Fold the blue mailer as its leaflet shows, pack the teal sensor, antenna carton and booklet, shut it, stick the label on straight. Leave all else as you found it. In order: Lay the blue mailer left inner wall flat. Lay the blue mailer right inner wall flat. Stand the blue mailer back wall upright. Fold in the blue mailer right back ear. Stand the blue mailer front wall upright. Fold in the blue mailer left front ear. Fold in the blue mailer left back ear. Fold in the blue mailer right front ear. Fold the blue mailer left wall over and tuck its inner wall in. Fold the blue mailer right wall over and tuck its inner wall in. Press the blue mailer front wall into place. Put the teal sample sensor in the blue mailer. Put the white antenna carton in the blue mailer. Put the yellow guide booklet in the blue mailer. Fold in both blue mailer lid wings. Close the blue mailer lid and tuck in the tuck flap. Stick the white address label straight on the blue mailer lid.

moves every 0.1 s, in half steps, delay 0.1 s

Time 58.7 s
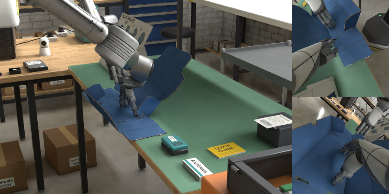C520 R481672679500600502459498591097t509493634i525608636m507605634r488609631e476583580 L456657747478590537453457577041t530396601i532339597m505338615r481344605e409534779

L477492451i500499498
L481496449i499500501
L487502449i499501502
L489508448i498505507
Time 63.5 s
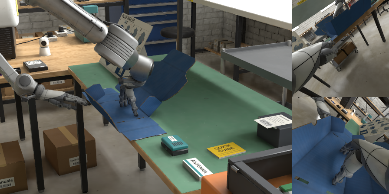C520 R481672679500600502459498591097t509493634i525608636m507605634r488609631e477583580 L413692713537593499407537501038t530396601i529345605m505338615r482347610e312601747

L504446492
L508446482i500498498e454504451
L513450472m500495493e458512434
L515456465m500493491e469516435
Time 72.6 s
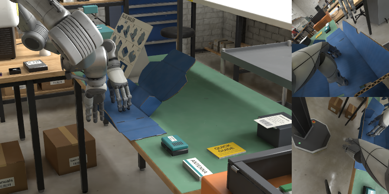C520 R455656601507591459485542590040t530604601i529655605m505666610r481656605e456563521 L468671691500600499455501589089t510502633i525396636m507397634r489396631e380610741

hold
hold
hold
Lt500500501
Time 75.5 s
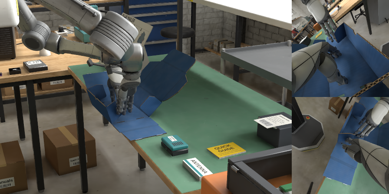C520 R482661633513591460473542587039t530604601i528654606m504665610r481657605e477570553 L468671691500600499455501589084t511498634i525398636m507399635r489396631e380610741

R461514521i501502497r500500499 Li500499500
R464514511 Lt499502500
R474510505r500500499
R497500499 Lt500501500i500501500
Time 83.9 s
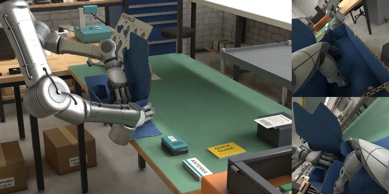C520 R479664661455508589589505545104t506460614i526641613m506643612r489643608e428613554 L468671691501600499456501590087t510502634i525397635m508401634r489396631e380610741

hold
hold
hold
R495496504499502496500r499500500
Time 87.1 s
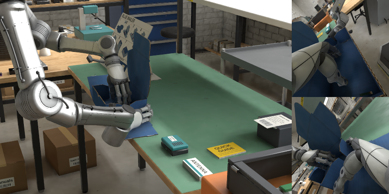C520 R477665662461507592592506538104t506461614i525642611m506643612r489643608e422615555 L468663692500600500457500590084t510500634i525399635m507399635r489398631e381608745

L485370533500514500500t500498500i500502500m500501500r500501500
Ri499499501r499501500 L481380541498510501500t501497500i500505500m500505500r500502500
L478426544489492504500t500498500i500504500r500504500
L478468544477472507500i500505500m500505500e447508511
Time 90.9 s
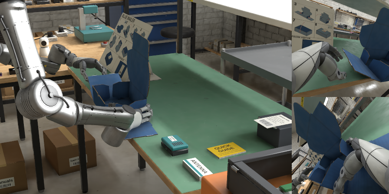C520 R477665662462507592592505538104t506461614i525643612m506643612r489644608e423614555 L443664752542564436410520460047t513481634i525417635m507418635r489417631e332617729

L522496445
Rr499499500 L516470445
L513450450
Ri500498501 L513454448
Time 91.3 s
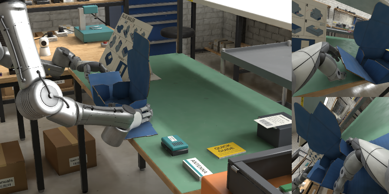C520 R477665662462507592592505538104t506461614i525643612m506643612r489644608e423615555 L449664742541564435410519462047t513481634i525417635m507418635r489417631e333619725

L515468439
L521488430
L522502428
L519510435497500499500e511512462
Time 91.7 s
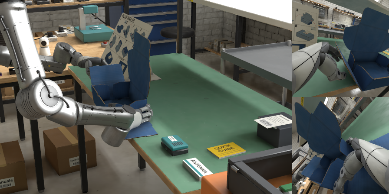C520 R477665662462507592592505538104t506461614i525643611m506643612r489643608e423615555 L453658728541564436410519461047t513481634i525417635m507418635r489417631e331619721

L514510446498498501500e510510464
L510516453497498503500
L512506463496496501500m500499500
L504500477499498492500
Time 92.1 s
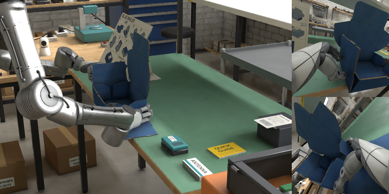C520 R477665662462507592592505538104t506461614i525643611m506643612r489643608e423615555 L456659717542563435410518460047t513481634i525417635m507418635r489417631e332621715

L497494486503500480500i500499500r500499500e498504467
Ri500498502 L493490488505502468500e496504461
L491486488507506461500t500502501m500499500e501506457
Rt500502501 L491484488511512455500r500499500e511506468
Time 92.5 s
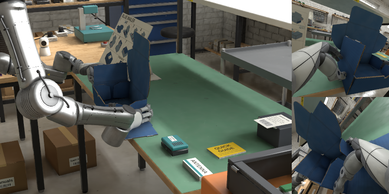C520 R477665662461507592592505538104t506460614i525643612m506643612r489643608e423614555 L456658715551558436414533461048t514481633i525416635m507417635r489416631e332622708

L496484489515518454500t499504501i501499500m500498500r500499500e518504491
L498486488517524453500e524502525
Ri500497502 L496488489517530455500t499504500i501499500r500498500e528498552
L493490488520534456500t500501499i502501500m500499500e537498554
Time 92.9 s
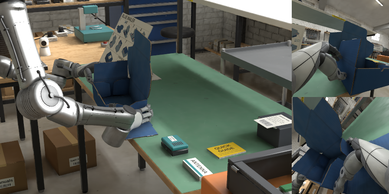C520 R477665661461507592592505539104t506460614i525643612m506643612r489643608e423614554 L455655714558548435423559475053t513483635i524413635m507415635r489415631e334622709

Rt500502502 L491490488522536457500m500499500
L493490486526536460500
L494490483529538470500i503506500
L498492477536540487500i503508500
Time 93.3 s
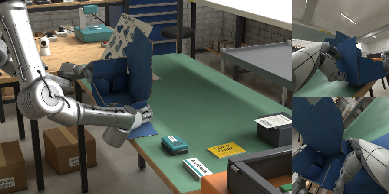C520 R477666661460507591592505540104t506460614i525642612m506643612r489643608e424614554 L454652712557542429441581501057t513484634i523409635m507414635r489414631e342622718

Rr498501499 L502496471546540502500
L503502467550540509500i504511501
Rr497501499 L502508461554540512500i505511501
Rt500503502i500499501 L504510460554538512500i503509501m502492504
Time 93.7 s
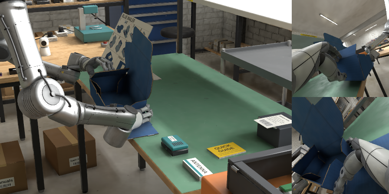C520 R477666661459508591591505541104t506460614i525641612m506643612r489643608e424614554 L453651711541559430448578535051t513484634i524412635m505423631r489414631e346618733

L506510464552536513500i502504500m501486505e542468567
L501506480549532511500i501500500m500496501
Ri500500499r499501500 L500510483547526510500t500498501i501498500m500497501
Ri500501499 L499512485542520510500i501497500
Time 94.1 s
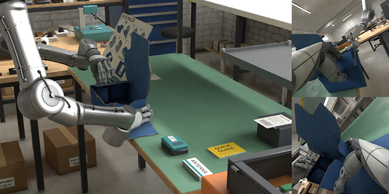C520 R477666662460507592592505539104t506460614i525641613m506643612r488643608e423614555 L453654705517586452457551574055t513486633i527419636m506412635r489414631e355609750

Rr499500501 L500514489536516510500t500496501i500497500m500501501
L504514492527506509500
L503514497520496508500t500499500i498499500m500502500r500501500
L494514507517500504500t500496499i498503499r500503500
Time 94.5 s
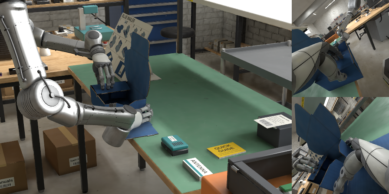C520 R477666662461507592592505539104t506461614i525642612m506643612r488644608e423615555 L454657704508596472460528587056t513486635i527416636m507413636r489414631e361605756

L487514516516510503500t501491499i498506499m500502499r500507500
Rt500502502 L490510508515516501500t500492499
Rr500499500 L500508494515518501500t500494499i499505500m500504499r500505500
L504504488511514500500t500496500i500506500m500503500r500501500
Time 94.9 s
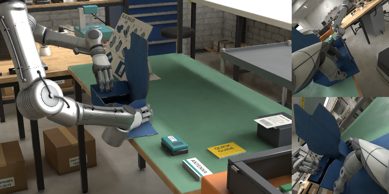C520 R477665662461507592592505539104t506461615i525642612m506643612r488644608e423615555 L452660706506598482464519591047t514480634i525418635m507414635r489419631e362603758

L505500490504508500500t500495500m500503500r500501500
Lt500495500r500501500
L500500496t500493499
L500500496500500500500t501491499m500501500r500501500
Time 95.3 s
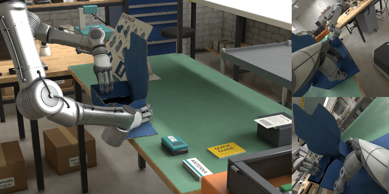C520 R477665662461507592592505538104t506461615i525642612m506643612r489643608e423615555 L453660705504599486470514594046t513482634i525422635m507418635r489421631e366602759

Lt500492499i500502500r500501500
Lt500495499i500501500
Rt500502501r499501500 Lt500497500m500499500
L499504498504500500500t500499500i500501500
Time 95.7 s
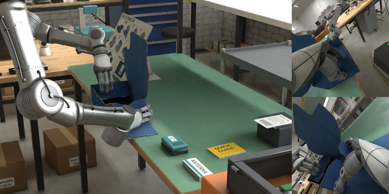C520 R477665662461507592592505538104t506461615i525642612m506643612r489643608e423615555 L453660705504599487470514594046t513482634i525422635m507418635r489422631e367602759

L500508500507500502500t500499500i500499500m500501500r500497500
L498510501510500503500t500494500i500502500r500499500
L498512501510500503500t501491499i500503500r500503500
Rr500499500 L498510501510500503500t501492499i500504500m500501500
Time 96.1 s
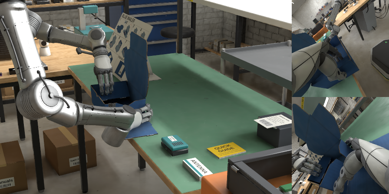C520 R477665662461507592592505538104t506461615i525642612m506643612r488644608e423615555 L453662705502600493470508595043t514480634i525423635m507419635r489422631e368601760

Rt500501501 L498510501510500503500t500493499i500504499m500502500r500504500
L498510501510500503500t500493499i500504499r500502500
L498508501507500502500t500492499i500505499m500503500r500502500
L499506503504500500500t500492499
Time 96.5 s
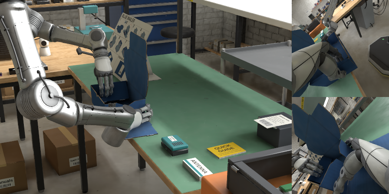C520 R477665662461507592592505538104t506461614i525642612m506643612r489643608e423615555 L453664706500600498470502595037t514477633i525426634m506421635r489426631e370600760

L497504503t500491499i499504500m500502500r500502500
Rr499500500 L497504503t500490498i499505499m500503499
L497502503500500500500t499489498i499506499m500503499r500502500
Lt499489498i500507499m500504500r500502500
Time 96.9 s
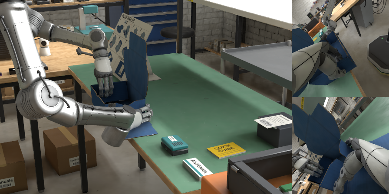C520 R477665662461507592592505538104t506461614i525642612m506643612r489643608e423615555 L452665707500600500470500595030t515472633i524428634m506424634r489428631e370600760

L499500503t499489498i500508499m500503500
Rr499501500 L499500503t499488497i499509498r500502500
L497500503t499486497i499510498m500503499r500503500
L496500506t499486496i499510497m500504499
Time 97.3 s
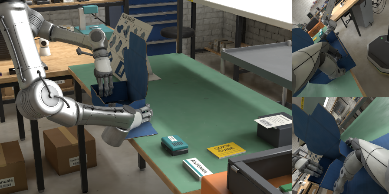C520 R477665662461507592592505538104t506461614i525642612m506643612r489643608e423615555 L452665708500600500470500595023t516469633i525432634m506427634r489430631e370600761

L496500506t498486496i499510497r500502500
Lt498485496i499512496m500504499r500502500
L497502503t498484496i498514496r500503500
Rr499499500 Lt498483495i498515495m500504499r500504499
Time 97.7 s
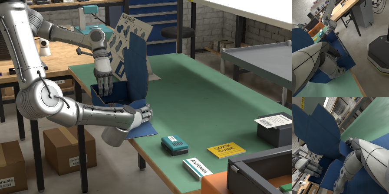C520 R477665662461507592592505538104t506461614i525642612m506643612r489644608e423615555 L452665708500600500470500595019t516466633i525432635m506431633r489432631e369600761

Lt498482494i498516495r500505498
Lt498481493i498517494m500505499r500505498
Lt498479493i498518494
Lt498478492i498518494m500505499
Lt498477492i498519494
L496502501500500500500t498475491i498520493m500506498
L497502503493500498500t498474490
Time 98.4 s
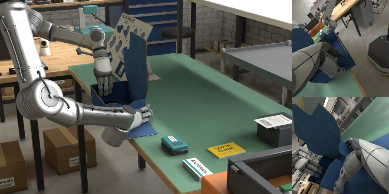C520 R477665662461507592592505538104t506461614i525642612m506643612r488643608e423615555 L452665709500600500470500595017t516466633i525433635m507432634r489434631e369600761

Rr500501500 L495500504486500497500t498473489i497520492
L496498506478500493500t498472489i496521492m499506498r500504499
L496496506475500490500t497472488m499507497
L496492506473500491500t497472488i496522491m499508497r500505498
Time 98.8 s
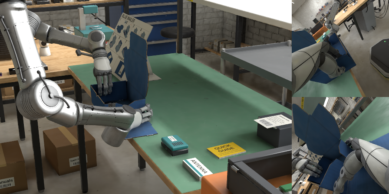C520 R477666662461507592592505538104t506461614i525642612m506643612r489644608e423615555 L451664709504599486470515594012t517463632i525435635m506434633r489435631e365602759

L497490503471500492500t497473489
L498492501471500492500t496475490i497519492m500506498r500504499
L498494501473500491500t495477491m500504499r500501500
L499496498483500494500t495477491
